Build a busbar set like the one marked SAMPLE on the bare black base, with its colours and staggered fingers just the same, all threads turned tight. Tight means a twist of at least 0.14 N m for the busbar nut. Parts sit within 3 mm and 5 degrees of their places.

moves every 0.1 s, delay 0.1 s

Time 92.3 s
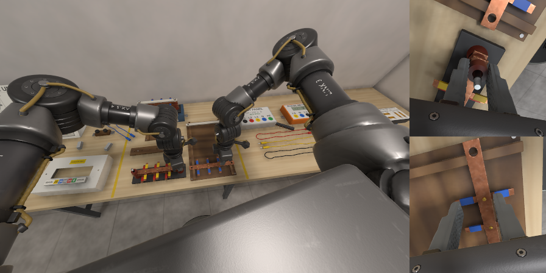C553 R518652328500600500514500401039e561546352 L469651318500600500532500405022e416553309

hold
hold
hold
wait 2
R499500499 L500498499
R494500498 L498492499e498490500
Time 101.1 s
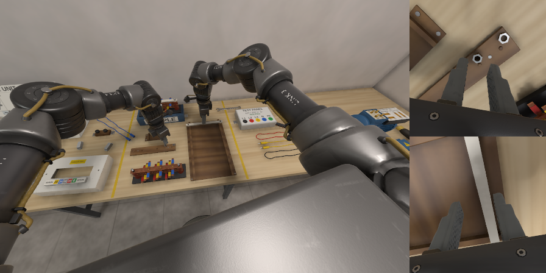C553 R496650392500600499486501599039e534554349 L444652354500600500568500427025e413556308

hold
hold
hold
hold
R500506500 L501506500
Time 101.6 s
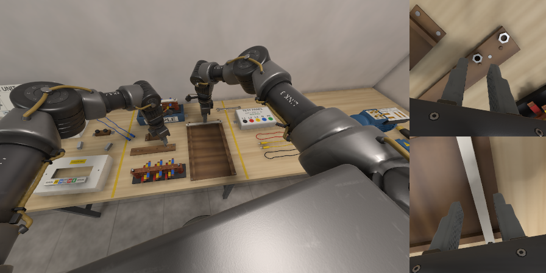C553 R497650393500600500487500599039e534555349 L444652354500600500568500427025e413556308

R500512500 L500512500
R500520499 L500519500
R499522500 L500521500
R500520500 L500520500
R500513500e497515498 L500514500
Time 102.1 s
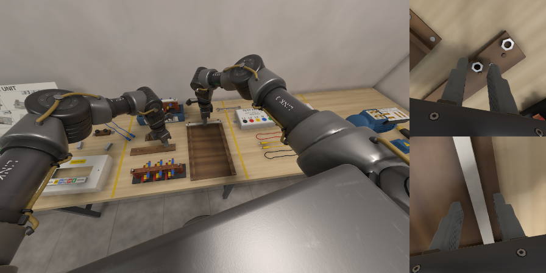C553 R497658393500600499486501599039e532560349 L444660354500600500568499427025e415561308

R501506500
L500502499
hold
R500500500500499500462 L500500500500500500475
hold
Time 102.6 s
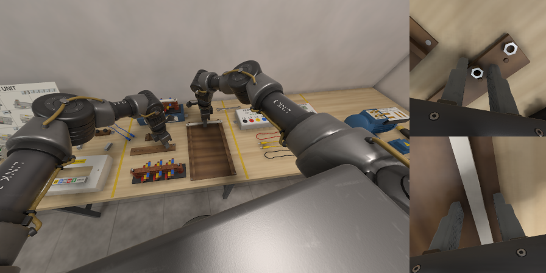C553 R497660393500600500486500599039e532564348 L444662354500600500568500427025e415564308

hold
hold
hold
hold
R500499499 L500499499
R499493498 L499494499
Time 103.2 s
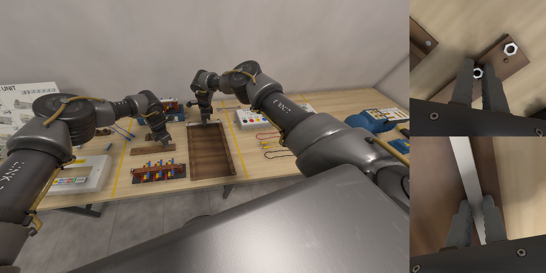C553 R497660393500600500486500599015e531564348 L444662354500600500568500427011e416564308

R498485496 L497487498500499500500
R493474490 L492476493500497500500
R488465482 L486468487500496500500
R480459472 L477461480500494500500e461470490
R476460464 L470461473500493500500e454470484
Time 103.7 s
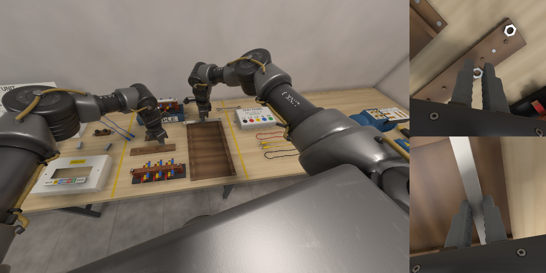C553 R494649388500600500486500599015e535557349 L440652351500600500571500429011e409558307

R472468459 L465461470499492500500e453470480
R472477458 L465463469499491500500e456468477
R471487458 L464467469499491500500e460467475
R472495457500501500500 L464474468499491500500e460472472
R471499457e478492493 L465484469499491500500
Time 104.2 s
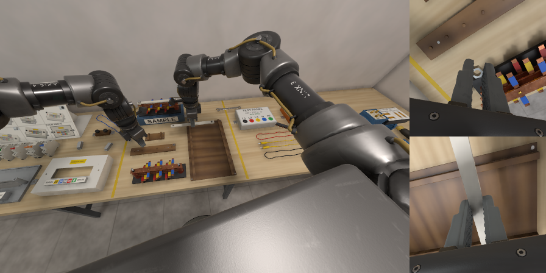C553 R481637369500600500486500599015e535546349 L424634337500600501580500440011e387542297

R471499457e476492492 L464492469499490500500
R471499458e475494491 L464498469499490500500
R472500457 L464499469500491500500
R473500459 L468500472500492500500
R473500459 L473500476500493500500
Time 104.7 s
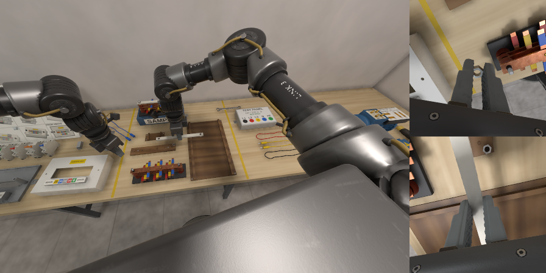C553 R467637348500600500487500599015e524544346 L406631321500600500589500453011e369538283

R472500458e469495485 L480500483499495500500
R472500458e467491482 L487500489500497500500
R471499458 L494500495
R472500459
R475500462
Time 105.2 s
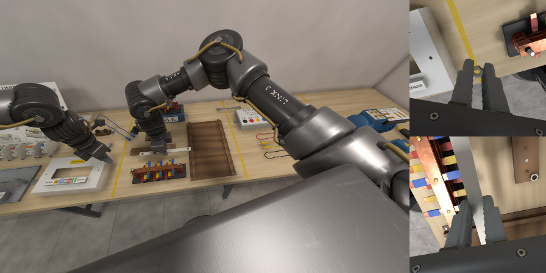C553 R453637327500600500486500599015e509543338 L399631315500600500591500459011e361539273

R479500467
R484500476
R490499485
R495500493
hold
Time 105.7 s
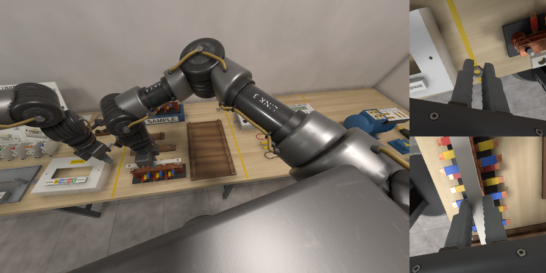C553 R444637315500600500487500599015e499545331 L399631315500600500591500459011e361539274

hold
hold
hold
R501504500
R501509500
R501513500
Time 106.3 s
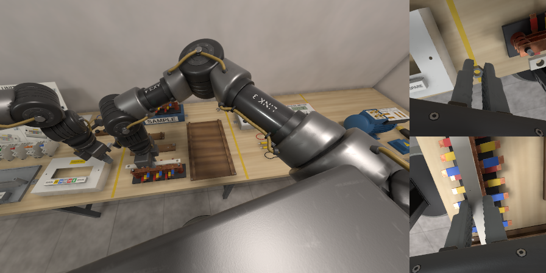C553 R444638314500600500486500599015e498545331 L399631315500600500591500459011e361539274

R500513500
R500515500
R500515500
R500512500
R500507500
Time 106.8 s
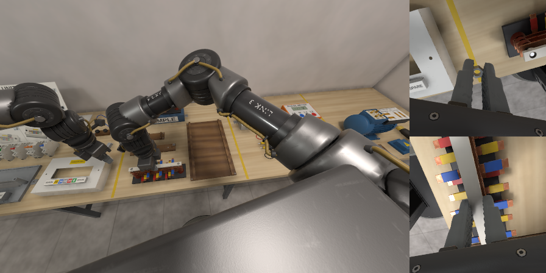C553 R444645314500600500487500599015e497550330 L399631315500600500591500459011e361539273

hold
hold
hold
R501500500500500500519
hold
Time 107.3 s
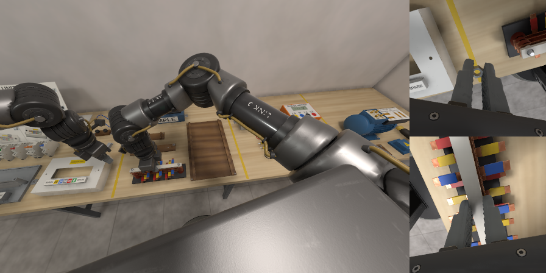C553 R444647314500600500487500599015e497552330 L399631315500600500591500459011e361539273

hold
R500499500
L500501500
L500502500
R500496500500499500500 L500503499
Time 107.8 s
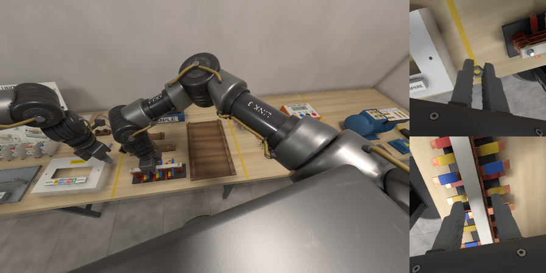C553 R444647314500600500487500599034e497552330 L399631315500600500591500459011e361539273

R500489501500497500500 L500503499
R501484504500491500491 L500503500
R503483507500481500500e503480501 L501502500
R504489512500468500500e504478501 L501502500
R505497516500457500500 L501503500
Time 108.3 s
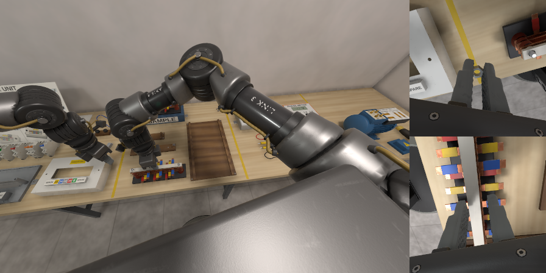C553 R445641316500600500469500595025e498547331 L399633315500600500591500459011e361540274

R506504519500449500500 L503504499
R506505521500446500500 L508503499
R506507521500444500500e503497502 L519503497
R506506521500444500500e506502505 L533503495
R507507521500444500500e505506505 L541503494
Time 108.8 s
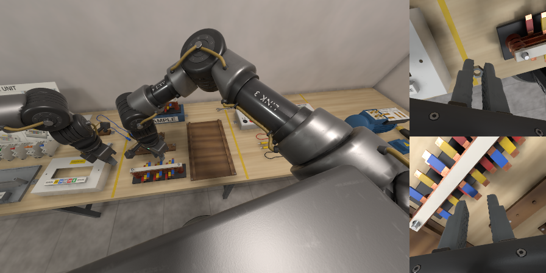C553 R447643326500600500407500537025e500541332 L404635314500600500591500459011e362541276

R507506521500444500500e508507507 L541502494
R506507521500444500500e508508507 L533501496
R505506520500444500500e507507506 L521501496
R506506520501444500500e506506505 L509501498
R505506520501444500500e507507506
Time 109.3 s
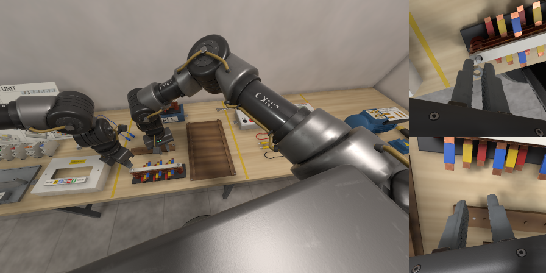C553 R450646336500600500416500447025e503544334 L419635312500600500591500459011e370542284

R505507520500444500500e507508506
R506507521500444500500e506507505 L501499500
R507507521500443500500e504507503
R506506521500443500500e504506504
R505506520500445500500e503508503
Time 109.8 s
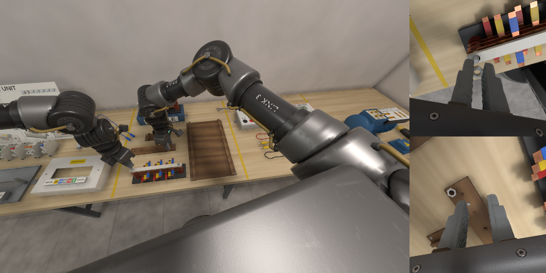C553 R453649346500600500495500400025e506548336 L420635312500600500591500459011e371542285

R505506519500448500500e503509503
R505506516500455500500e502506502
R504504512500466500500e502506502
R502502508500478500500e501507502
R501501504500488500500e501505501
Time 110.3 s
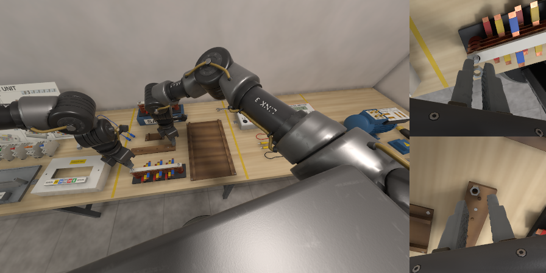C553 R455652354500600500564500423025e507551337 L420635312500600500591500459011e371542285

hold
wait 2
L500500500
hold
R500501500
R501506500
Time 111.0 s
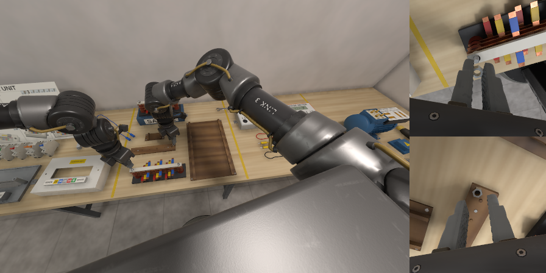C553 R455652355500600500569500428025e507552338 L420635312500600500591500459011e371542285

R501512500500499500500
R501518500
R500521500e499523498
R500519500e499521498
R500514500500500500475
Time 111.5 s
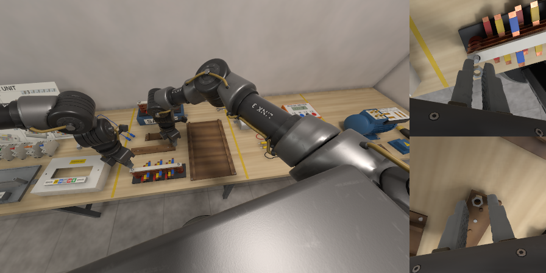C553 R456659355500600500570500428025e506558337 L420635312500600500591500459011e371542285

R500507500
hold
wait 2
L500500500
hold
hold
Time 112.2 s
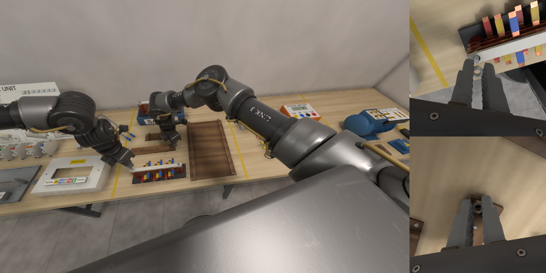C553 R456662355500600500570500429012e506562337 L420635312500600500591500459011e371542285

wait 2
R500499500
R501494499
R502486497500499500500
R504474489500495500500
R507465480500490500500
R511459469500484500500
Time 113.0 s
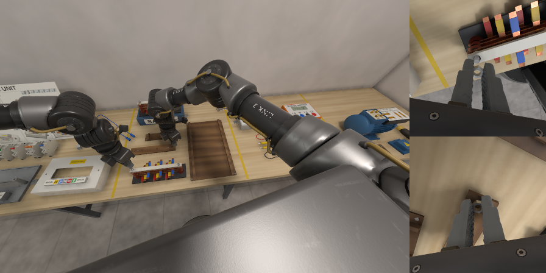C553 R456657353500600500572500430012e508557338 L420635312500600500591500459011e371542285

R514459460499480500500
R516462454499477500500
R517469454499476500500
R517479454499476499500
R516488456499478499500
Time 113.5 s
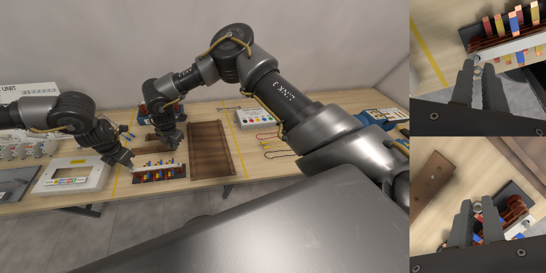C553 R463638335499600500591501458012e517540342 L420635312500600500591500459011e371542285

R513496463500482499500
R510499471500486500500
R506500482499491500500
R503500492499495500500
R501500498
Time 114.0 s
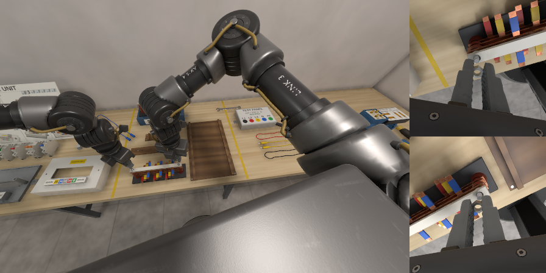C553 R469635318500600500599500485012e517535341 L420635312500600500591500459011e371542285

hold
hold
R500505499 L499505499
R500510499 L499510499
R500515500 L499515499
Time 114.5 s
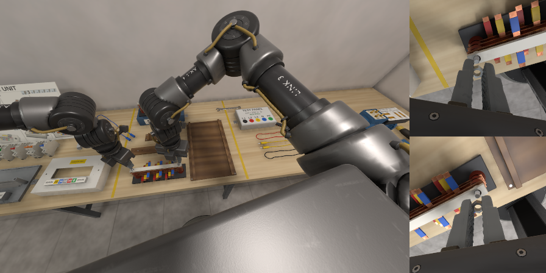C553 R469637318500600500599500487012e516536341 L419637312500600500591500459011e371542285

R500516501 L500516501
R500515501 L500515500
R500511500 L500510500
R500506500 L500505500
hold
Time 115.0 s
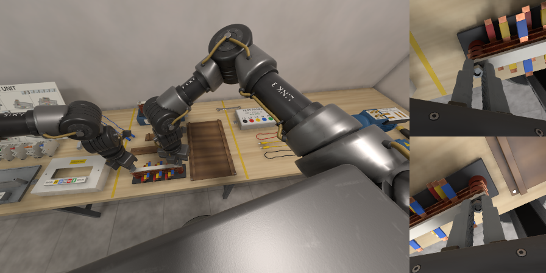C553 R469643318500600500599500486012e515541341 L419643312500600500591500459011e371548286

L500501500
Le501496501
hold
hold
hold
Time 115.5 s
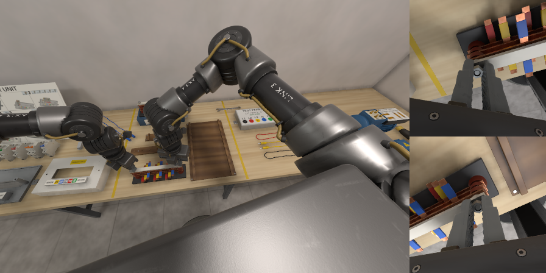C553 R469644318500600500599500486012e515542341 L419644312500600500591500459011e371548286

R501501500500508500500 L500501500500507500500
R501502500500518500500 L500501500500518500500
R501502500500535500500 L501501499500535500500
R501502500500550500500 L501501499500550500500
R501502500500559500500 L501501499500558500500e503493502
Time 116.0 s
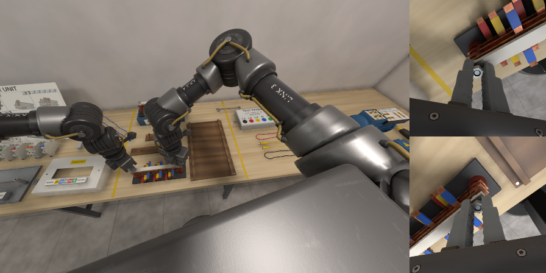C553 R469644318500600500590500456012e516544342 L419644312500600500574500433011e371548286

R501502500500561500500 L501501499500560500500
R500502500500561500500 L500501499500560500500
R500502500500561500500 L500501499500561500500
R500501500500561500500e500502500 L500501499501561500500e503493501
R500501500500561500500e498496499 L499501499501560500500
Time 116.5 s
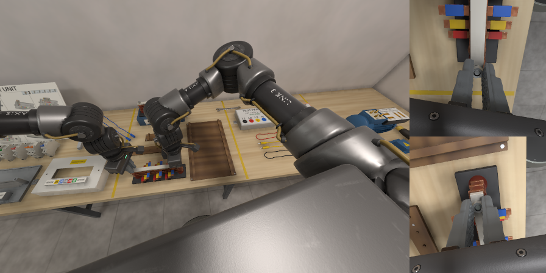C553 R469644318500600500509500400012e518550344 L420644311500600500482500402011e372545287

R500501500500561500500 L499501499501561500500
R500501500500561500500e500502500 L499501500500560500500
R500501501500561500500e500499500 L499501500500560500500
R500501501500561500500 L499500500501560500500
R500501501500561500500e500501500 L499500501501561500500
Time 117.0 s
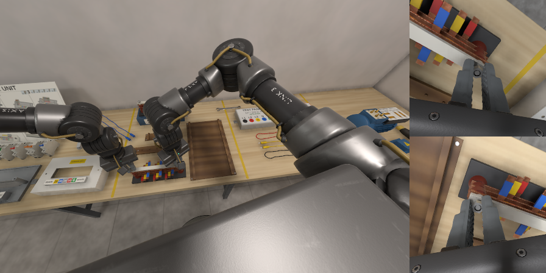C553 R469643318500600500419500441012e517548344 L419643310500600500407500464011e374541288

R500501501500560500500e499498500 L499500501500560500500e503493501
R501501501500560500500 L499500501500560500500
R501501501500561500500e500500500 L499500502500560500500
R501501501500560500500e500497500 L500500502500560500500e497504499
R501501501500560500500 L500500502501560500500
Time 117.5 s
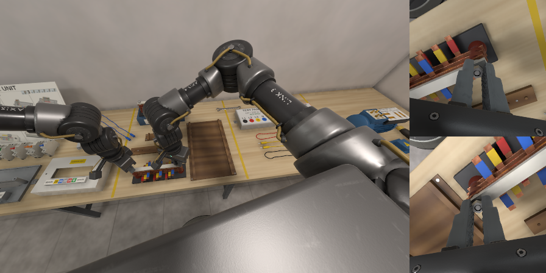C553 R469643317500600500408500539012e517549343 L419643311500600500421500561011e375538288

R501501501500560500500e500500500 L500500501500560500500
R501501501500560500500e500498500 L500500501500559500500
R501501501500561500500 L500500501500560500500
R501501500500561500500e501501500 L501500501500560500500e499503500
R501501500500560500500e501498501 L501500501500560500500
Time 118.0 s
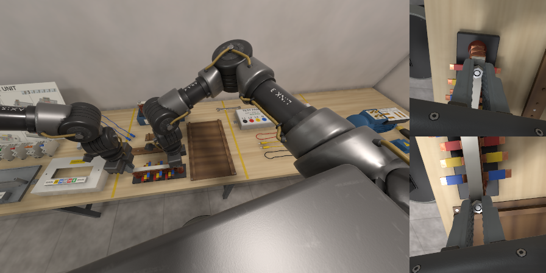C553 R469643318500600500486500599012e517549343 L418644311500600500511500599011e375538288

R501501500500556500500 L501500501500556500500
R501501500500538500500 L501500500500537500500
L500500500500516500500
L500500500500503500500
hold
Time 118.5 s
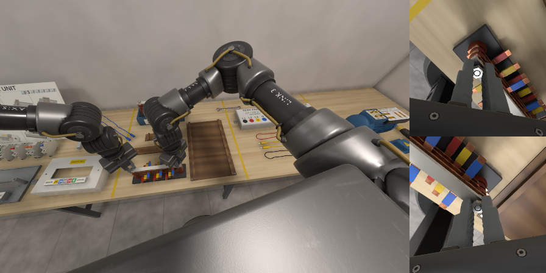C553 R469643318500600500549500587012e518550343 L419643311500600500568500574011e375538288

hold
R501501500500501500510 L500500500500501500510
L500500499500502500500
R501500499 L501499499500501500500
R501500499500495500500 L502499498500495500500
R500499500500476500500e497492498 L502499499500476500500
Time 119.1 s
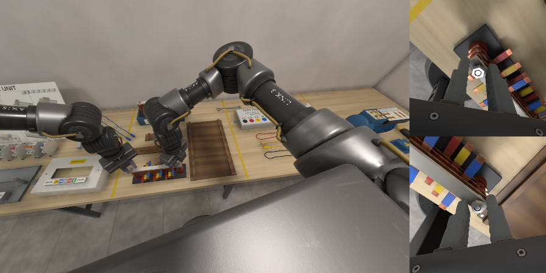C553 R469644318500600500550500587022e518550343 L419643311500600500569500572021e375538288

R500499500500456500500 L501500499500457500500
R499499500500444500500 L500500500500445500500
R500500500500443500500 L500500500500442500500
R500500500500442500500e495487496 L500499500500442500500
R501500500500441500500 L500500500500441500500
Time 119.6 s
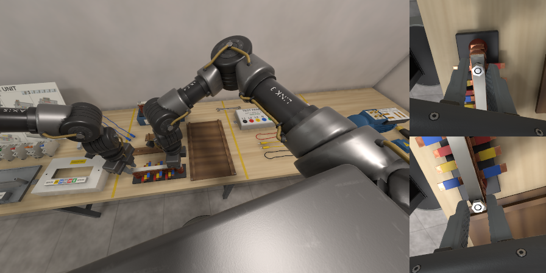C553 R469644318500600500484500599022e517547343 L419644311500600500508500600021e374541287

R500499500500441500500 L500500500500442500500e499504499
R500499499500441500500 L500500500500441500500
R500500500500442500500e494488495 L500500500500442500500
R500500500500442500500 L500500500500442500500
R500500500500442500500 L500500500500442500500
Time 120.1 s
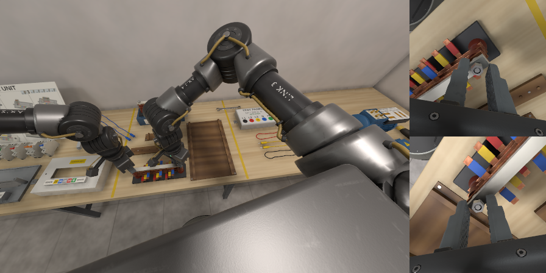C553 R469643317500600500408500540022e514540341 L419643311500600500420500561021e372543286

R500500499500441500500e495489495 L501500500500441500500
R500499500500442500500 L500500500499442500500
R501500500500442500500 L501500499499441500500e500505500
R500500500499442500500e495488494 L500500499500442500500
R500500500500441500500e496494496 L500499500500442501500
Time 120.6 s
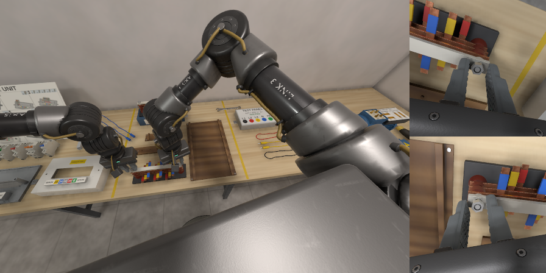C553 R469644318500600500416500445022e512535338 L419644311500600500406500467021e371547286

R500499500500442500500 L500500500500442500500
R500500500500442500500 L500500500500442500500
R500500501500442500500e502502502 L500501500500441500500e498505499
R500500500500442500500 L500500500500442500500
R501500500499442500500e503504503 L501500500499442500500e501497500
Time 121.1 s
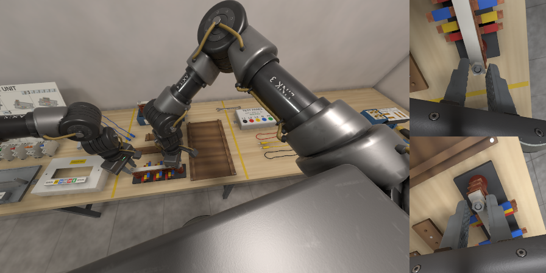C553 R469644318500600500501500400022e510532337 L419644311500600500477500403021e370549285

R501500500500441500500e501501501 L501500500499441500500e502493501
R500500499500442500500 L500499500500442500500
R500500500500442500500e500501500 L500499500500442500500
R500499500500442500500 L500500499500442500500
R500500500500445500478 L500500500500445500478e500503500
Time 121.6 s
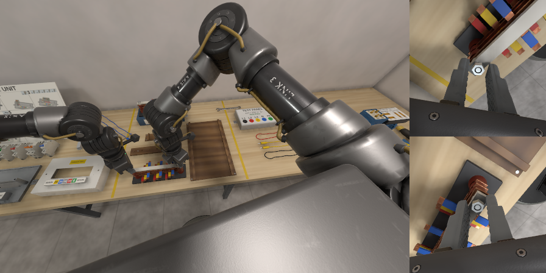C553 R469643318500600500584500446022e510532337 L419643311500600500568500427021e370549285

R500500500500462500500 L500500500500462500500
R500500500500482500500 L500500500500482500500
R500500500500497500500 L500501500500496500500
R500500500500505500500 L500501500500505500500
R500500500500524500500 L500501500500524500500
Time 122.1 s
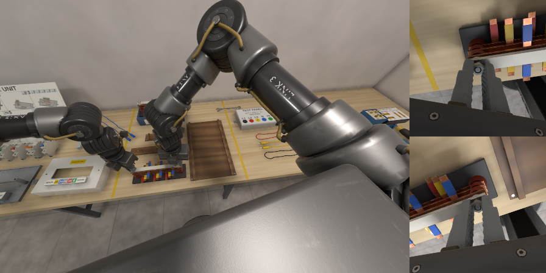C553 R469644318500600500600500497012e509531336 L419644311500600500596500473012e370550285

R500500500500544500500 L500501500500544500500
R500500500500556500500 L500501500500557500500
R500500500500558500500 L500501500500560500500e503493502
R500500500500558500500 L500501500500560500500
R500500500500558500500 L500501500500559500500
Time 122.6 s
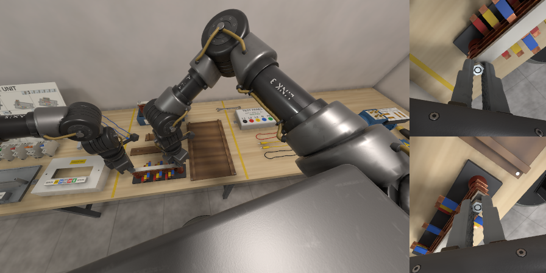C553 R469644318500600500575500434012e512535338 L419644311500600500557500418011e370549286

R500500500500559500500 L500501500500559500500
R500500500500559500500 L500500500500559500500e503493502
R500500500500559500500 L500500500500559500500
R500500500500559500500e505509504 L500500500501559500500
R500500500500559500500 L500500499501559500500
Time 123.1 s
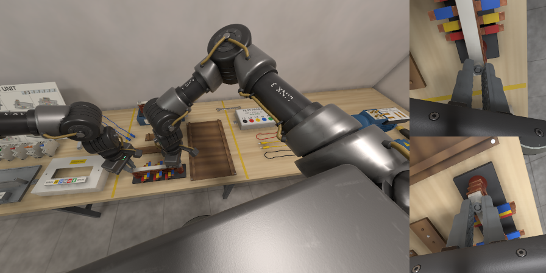C553 R469644318500600500485500401012e515542341 L419643311500600499462500408011e372545286

R500500500500559500500 L500500499500559500500e503493502
R500500500500559500500 L500500500500559500500
R500500500500559500500 L500500500500559500500
R500500500500559500500 L500500500500559500500e502493501
R500500500500559500500 L500500500500559500500
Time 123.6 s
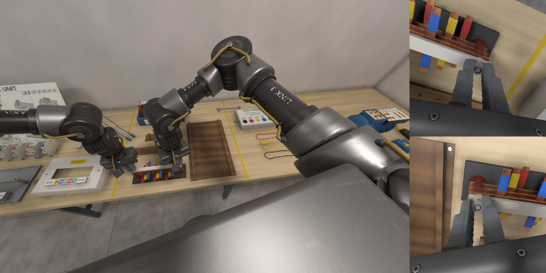C553 R469644318500600500409500459012e517548343 L419644311500600500402500482011e373543287

R500500500500558500500e500498500 L500500500500558500500
R500500500500559500500 L500500500500559500500
R500500500500558500500e500500500 L500500500500559500500e502493501
R500500500500559500500e500497500 L500500500500559500500
R501500500500558500500 L500500500500558500500
